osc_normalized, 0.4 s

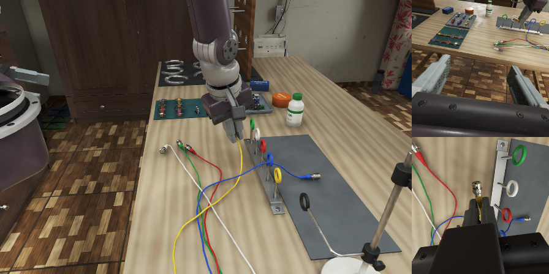R 502 -226 92, 31 -3 -95, 80 -52 28, 8. L 302 211 175, 73 -60 -32, -66 -74 -11, 94. Camera 1 -507 423, 70 51 -51, 58 -81 -1

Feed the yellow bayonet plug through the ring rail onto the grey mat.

[-0.169, -0.108, -0.006, 0.184, 0.058, -0.677, 0.99, 0.003, -0.001, -0.001, 0.000, 0.000, 0.000, -1.00]
